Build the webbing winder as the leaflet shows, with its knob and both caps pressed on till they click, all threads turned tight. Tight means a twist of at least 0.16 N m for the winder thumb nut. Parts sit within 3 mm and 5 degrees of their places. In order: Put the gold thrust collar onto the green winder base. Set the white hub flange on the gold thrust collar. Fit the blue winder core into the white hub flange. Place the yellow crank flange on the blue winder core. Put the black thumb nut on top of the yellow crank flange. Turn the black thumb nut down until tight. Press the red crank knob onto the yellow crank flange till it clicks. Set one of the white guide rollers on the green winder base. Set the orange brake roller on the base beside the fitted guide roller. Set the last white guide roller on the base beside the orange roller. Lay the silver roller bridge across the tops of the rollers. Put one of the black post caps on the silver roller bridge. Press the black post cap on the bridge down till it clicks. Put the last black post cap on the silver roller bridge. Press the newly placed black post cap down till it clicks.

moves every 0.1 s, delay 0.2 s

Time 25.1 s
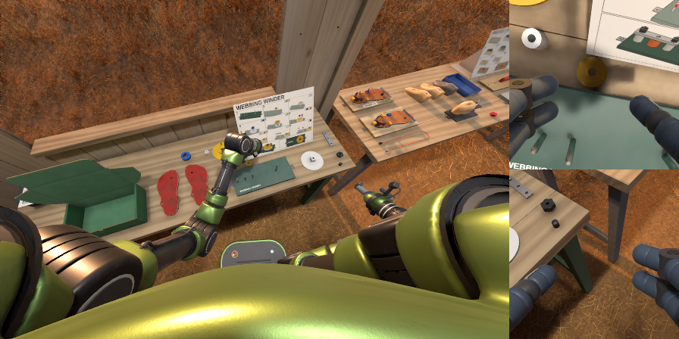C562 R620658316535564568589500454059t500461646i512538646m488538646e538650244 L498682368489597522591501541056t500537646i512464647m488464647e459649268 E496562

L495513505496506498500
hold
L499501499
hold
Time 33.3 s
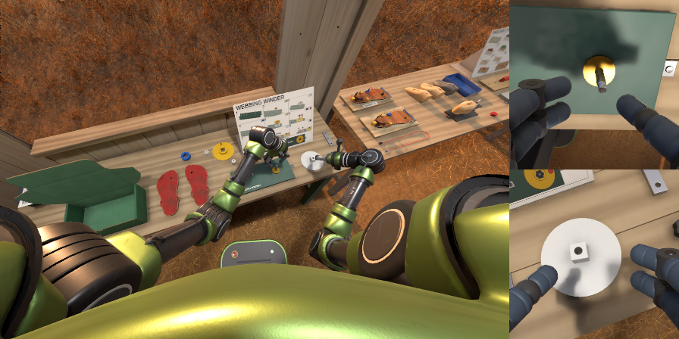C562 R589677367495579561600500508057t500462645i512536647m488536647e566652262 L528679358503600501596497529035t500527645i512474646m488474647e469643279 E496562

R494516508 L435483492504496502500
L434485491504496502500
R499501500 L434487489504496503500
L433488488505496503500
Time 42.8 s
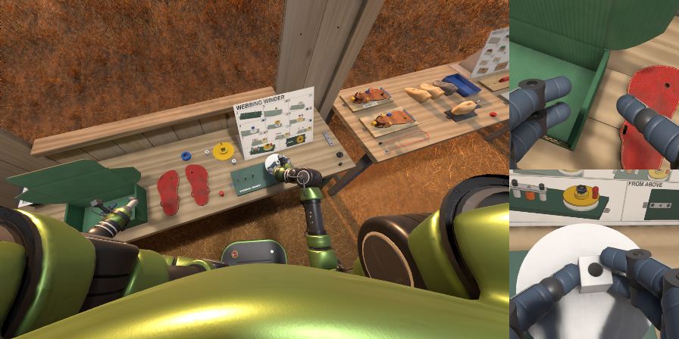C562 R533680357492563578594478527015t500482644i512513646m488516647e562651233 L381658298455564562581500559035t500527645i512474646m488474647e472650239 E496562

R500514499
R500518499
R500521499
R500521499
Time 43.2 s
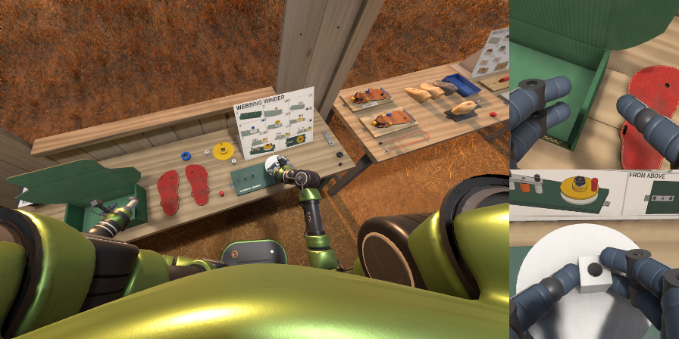C562 R533684358494563578594478525016t500482644i512513646m488516647e562651233 L381658297455564562581500559035t500527645i512474646m488474647e472650239 E496562

R500519499
R500515499
R500511499
R501506499
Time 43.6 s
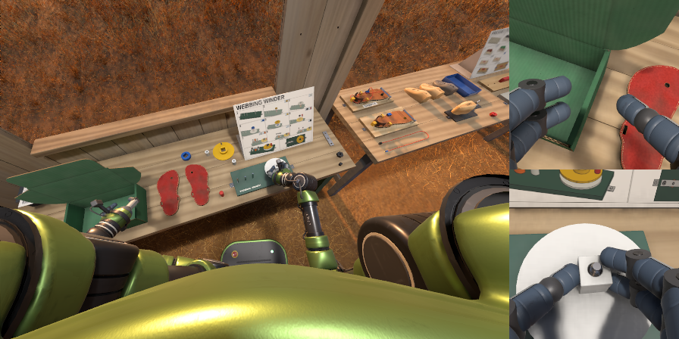C562 R533691358494563578594478525016t500482644i512513646m488516647e562651233 L381658298455564562581500559035t500527645i512474646m488474647e472650239 E496562

hold
hold
R500500499
hold
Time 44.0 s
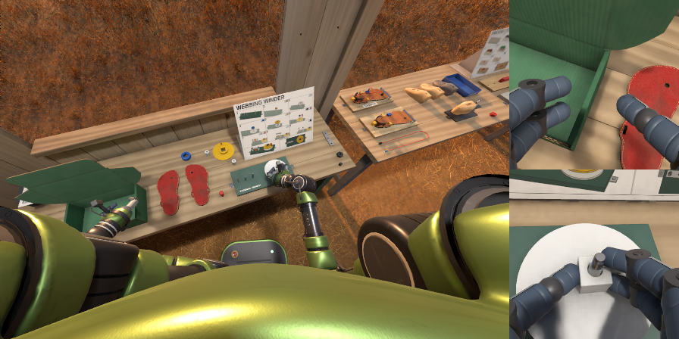C562 R533694358494563578594478525016t500482644i512513646m488516647e562651233 L381658298455564562581500559035t500527645i512474646m488474647e472650239 E496562

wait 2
R500501499t500508498i500494498m500489496 L507501507496499498500t500509500i500492500m500492499
Rt500501500i500499500m500499500 L513503517493498495500t500517500i500483500m500483499
Rt500499500i500502500m500502500 L520505529489497492500t500523500i500477500m500477500
R500500500t500497500i500503500m500503500 L524506537486496490500
Rt500496500i500504500m500503500 L527508545484495488500
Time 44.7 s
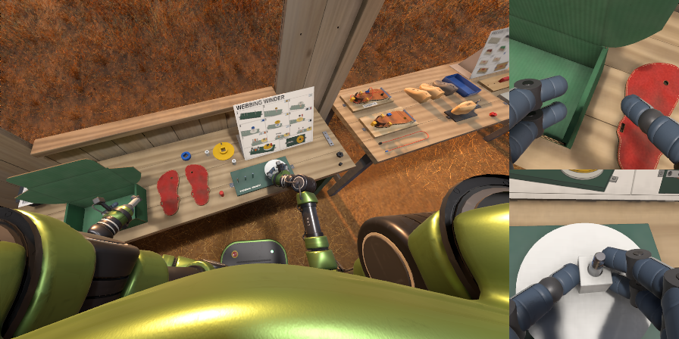C562 R533694358494563578594478525017t500481644i512514646m488517647e562651233 L383659300456568559580500560048t500533645i512468646m488468647e472650238 E496562

R500497500t500493500i500510500m500507499 L528509550484495487500
R500489499i500511500 L529511555485494486500
R500478499t500497501 L528512557486494487500
R501468500i500503500m500502500 L526513559487494487500
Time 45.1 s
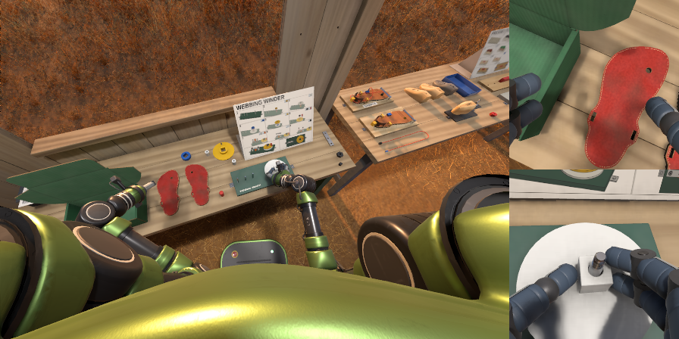C562 R533694358494563578594478525025t500477645i512518646m488521647e562651233 L391662314463582543576501564082t500550645i512451646m488451647e463652234 E496562

R502463500 L524514560488494488500
R510463499499502500500 L521515561490494489500
R519467496496505501500 L518516561491494491500
R534472493494509501500 L515518561493494492500
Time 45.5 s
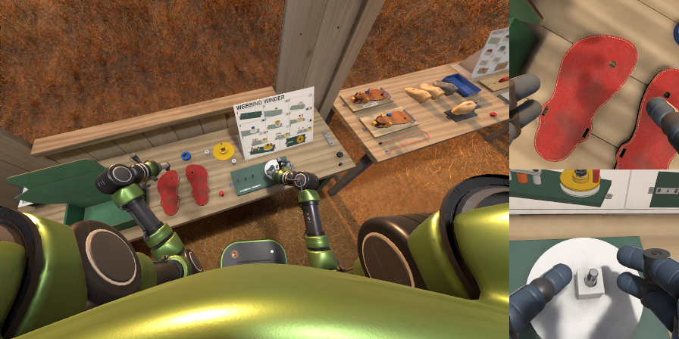C562 R533685357494563578594478526034t500474645i512526646m488525646e562651233 L400667334474593526571500570083t500550645i512451646m488451647e448653245 E496562

R546475489492512502500 L513519560494494493500
R555478486491514502500 L510521560496494494500
R560480483491515503500 L508523559497495496500
R561483481493516503500 L505525554499495497500
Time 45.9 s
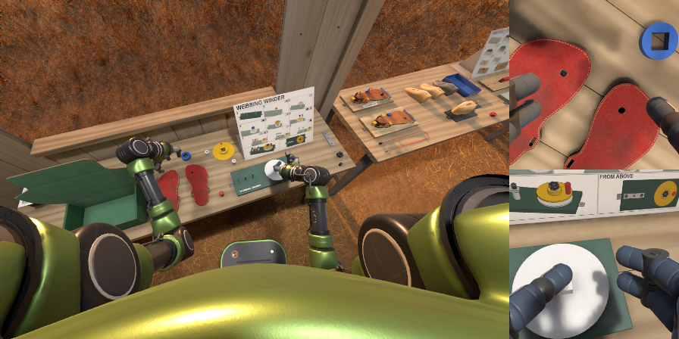C562 R543675356499567574596480519034t500474645i512525646m488525646e560651233 L406674355482597514566501575083t500550645i512451646m488451647e440650262 E496562

R562485479494516504500 L503526547500496498500
R561486476496516504500 L501527534501497499500
R561487474497516504500 L500525522501498500500
R560488471500515504500 L499517510
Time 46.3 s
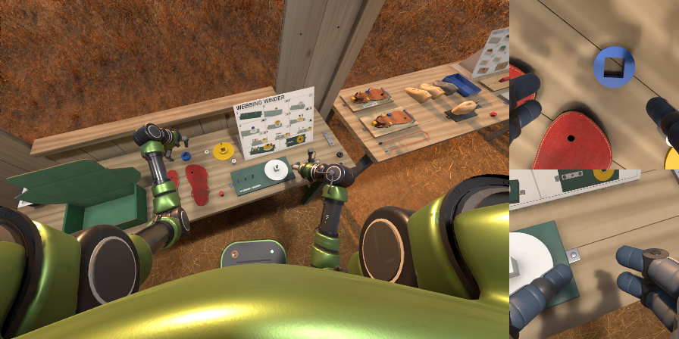C562 R564669350509574567599486503034t500474645i512525646m488525646e556651233 L408682374486599510561501579083t500550645i512451646m488451647e436645277 E496562

R559488469501515503500 L499508503
R558489466503515503500
R557490464504515503500
R555491462507515502500
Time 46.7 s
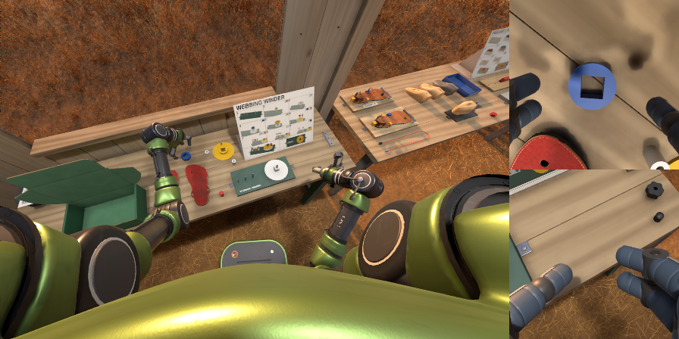C562 R585664340516576563599491486034t500474645i512525646m488525646e550651235 L408689381486599510560501580083t500550645i512451646m488451647e435644281 E496562

R553492461508515501500
R549493461509514500500
R544493463509513500500
R536495468508511499500
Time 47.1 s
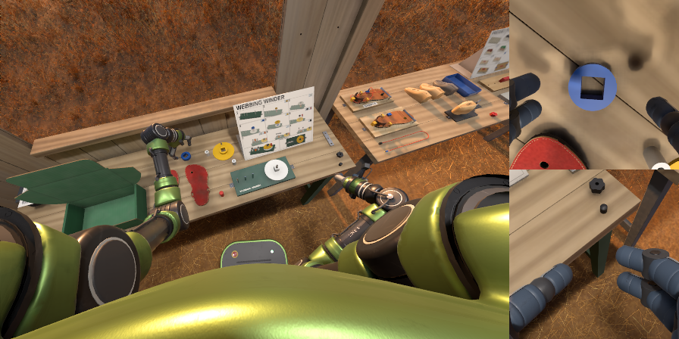C562 R604661328525572564595496468034t500474645i512525646m488525646e543651238 L408689381486598510560500580083t500550645i512451646m488451647e435644280 E496562

R528496475507509499500
R517498484
hold
hold
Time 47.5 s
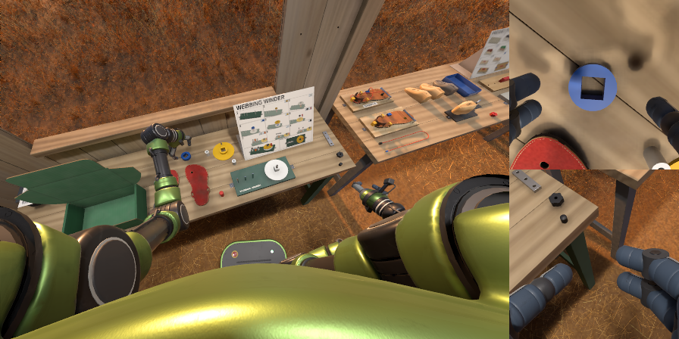C562 R617659317534566567590499456034t500474645i512525646m488525646e539650243 L408689381486598510560500580083t500550645i512451646m488451647e435644280 E496562

R501500499
hold
hold
hold
L501499499
R501500499
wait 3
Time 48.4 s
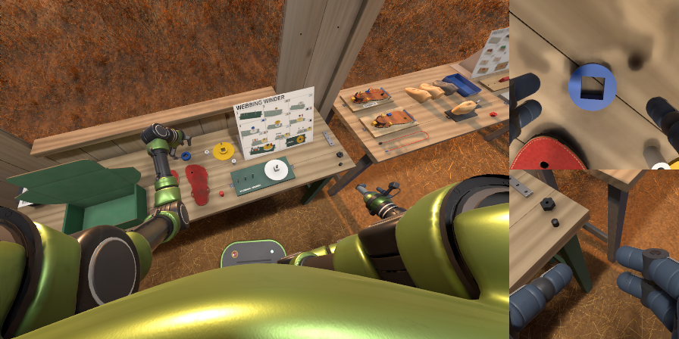C562 R620659316535565568589500454034t500474645i512525646m488525646e538650244 L408689381486598510560500580083t500550645i512451646m488451647e436644280 E496562

L500504500498500497500t500495500i500505500m500503500
L500510500496500495500i500506500m500504500
L499517500495500493500t500494500m500504500
L499521500494500492500t500495500i500505500m500504500
L499522500495500492500t500495500i500505500m500505500
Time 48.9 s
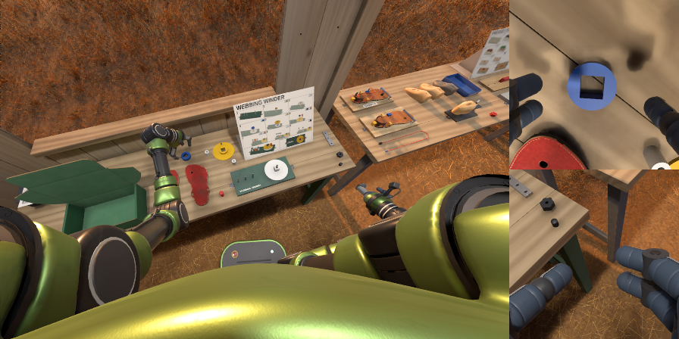C562 R620659316535565568589500454034t500474645i512525646m488525646e538650244 L408691381488599508560500580078t500547645i512454646m488452647e435643282 E496562

L499521499495500493500t500495500i500505500
L500517499t500495500i500505500m500505500
L500513499498500497500t500495500i500505500m500505500
Lt500495500i500505500m500505500
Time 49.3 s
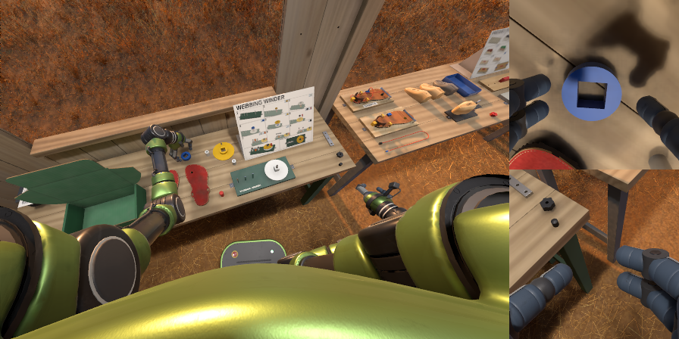C562 R620659316535565568589500454034t500474645i512525646m488525646e539650244 L408698381498600502560500580067t500542645i512459646m488457647e432640286 E496562

Lt500495500i500505500m500505500
Lt500495500i500505500m500505500
Lt500495500i500505500m500505500
Lt500495500i500505500m500505500
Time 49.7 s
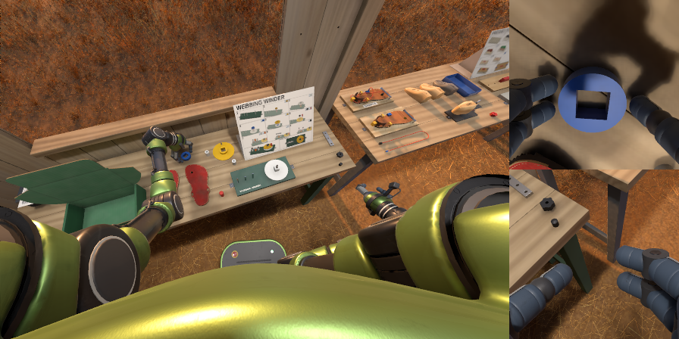C562 R620659316535565568589500454034t500474645i512525646m488525646e539650244 L408702381500600500560500580056t500536645i512465646m488462647e431639287 E496562

Lt500495500i500505500m500505500
Lt500501500i500499500m500505500
L501498499t500497500i500502500m500502500
L502490499t500491498i500507499m500506499
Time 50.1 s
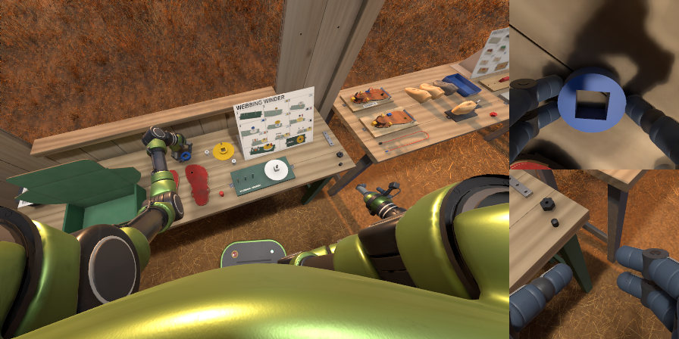C562 R620659316535565568589500454034t500474645i512525646m488525646e539650244 L408702381500600500560500580047t500532646i512468647m488467647e431639287 E496562

L506482498500501500500t500483496i500512498m500510498
L517476496500503500500t500482495i500513497m500513497
L530475493500504500500i500514497m500514496
L544476491500506500500
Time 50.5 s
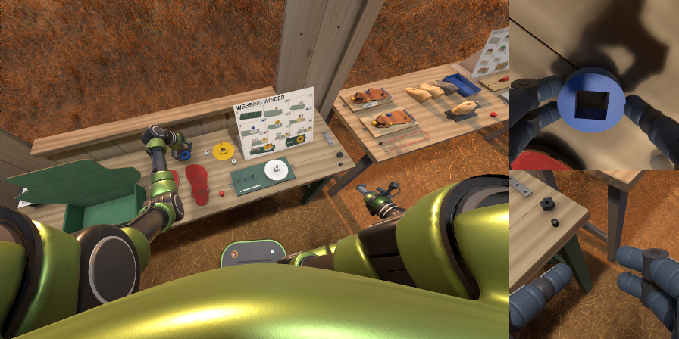C562 R620659316535565568589500454034t500474645i512525646m488525646e539650244 L409698380500600500560500580045t500530645i512469647m488468647e431640287 E496562

L554478489500507500500
L561481488500508500500m500514497
L564483487500508500500
L564484487500508500500
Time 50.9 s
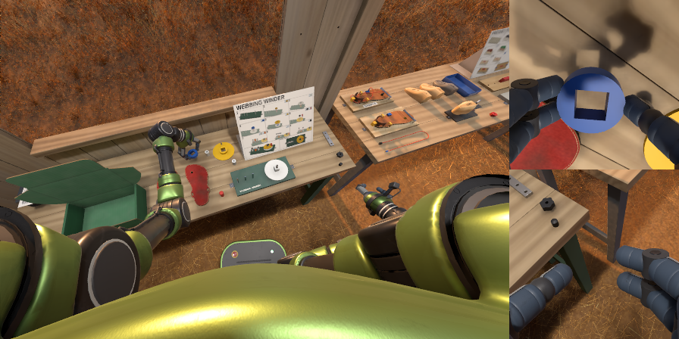C562 R620659316535565568589500454034t500474645i512525646m488525646e539650244 L424691378500600500566500575044t500530645i512469647m488468647e437643283 E496562

L564485487500508499500
L565487487500508499500
L565487487500508499500
L565489487500509499500
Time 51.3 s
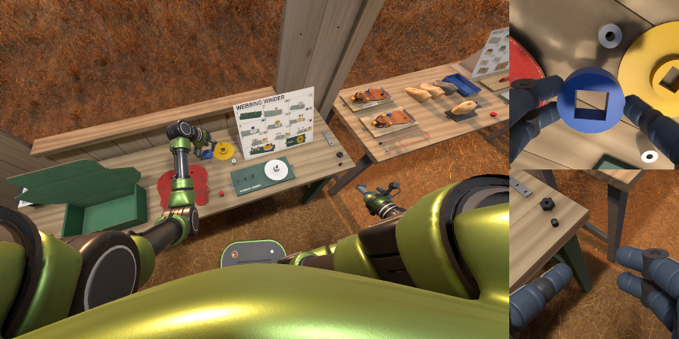C562 R620659316535565568589500454034t500474645i512525646m488525646e538650244 L446685374500600500573500568044t500530645i512469647m488468647e444646278 E496562

L565489487500509499500
L565490487500509499500
L565491487500508500500
L564491487500508500500
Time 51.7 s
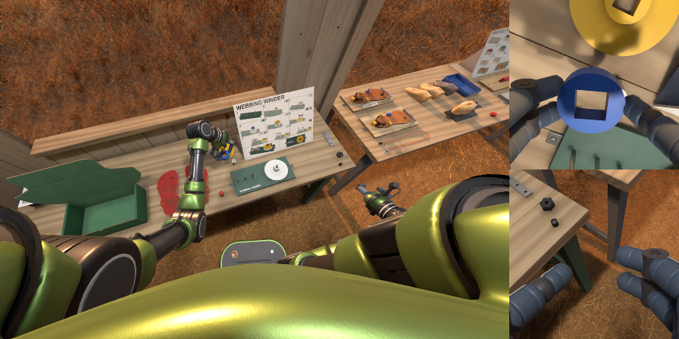C562 R620659316535565568589500454034t500474645i512525646m488525646e538650244 L469682370500600500580500560044t500530645i512469647m488468647e450647276 E496562

L565492487500508499500
L565493487500508499500
L565494487500509499500
L565495486500509499500
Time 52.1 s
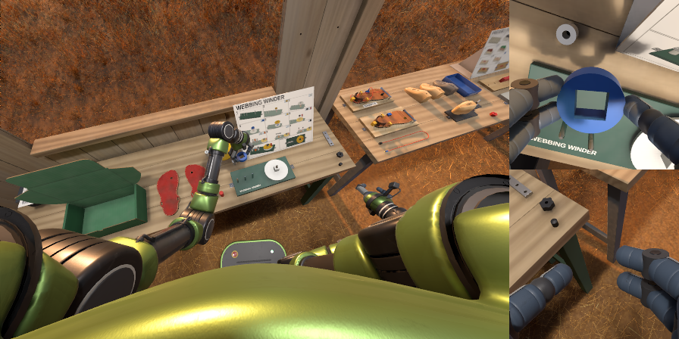C562 R620659316535565568589500454034t500474645i512525646m488525646e538650244 L491679366500600500585500552044t500530645i512469647m488468647e457647276 E496562

L565497486500509499500
L563499487500508500500
L560502488500507500500
L551508489500506499500
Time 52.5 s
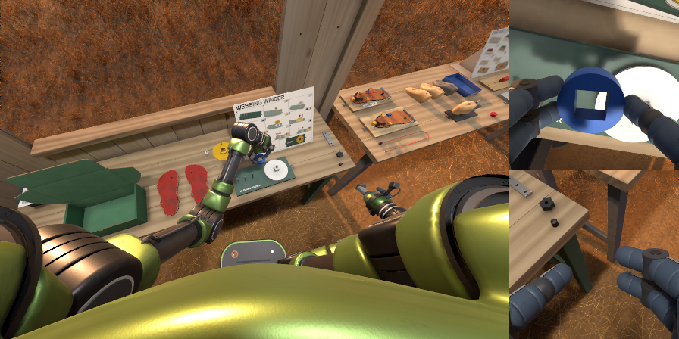C562 R620659316535565568589500454034t500474645i512525646m488525646e538650244 L514678362500600500590500543044t500530645i512469647m488468647e464645278 E496562

L540514491500505499500
L524521494
L511524496
L502518498
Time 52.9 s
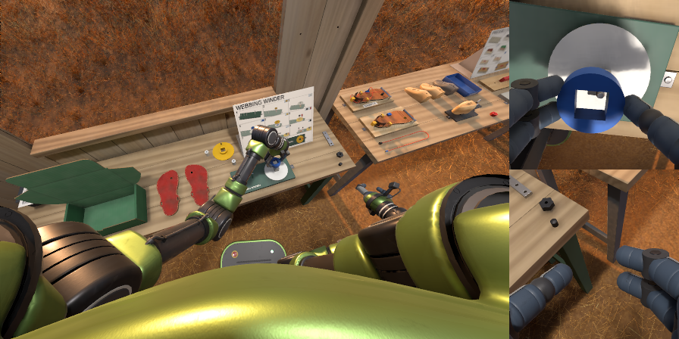C562 R620659316535565568589500454034t500474645i512525646m488525646e538650244 L531681359500600500593500537044t500530645i512469647m488468647e471643280 E496562

L499509499
hold
hold
hold
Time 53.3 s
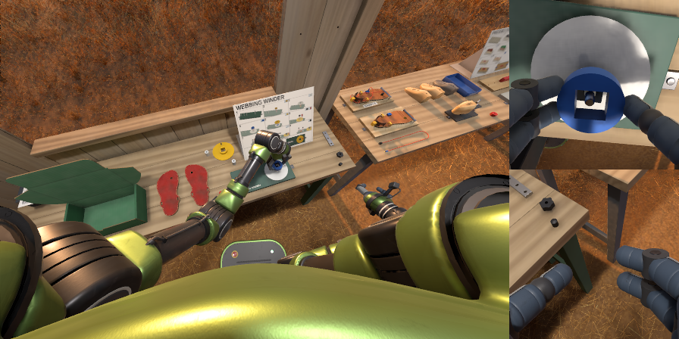C562 R620659316535565568589500454034t500474645i512525646m488525646e538650244 L533687359501600500593500536044t500530645i512469647m488468647e472643279 E496562

hold
hold
L498499499
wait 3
L499501499501503501500
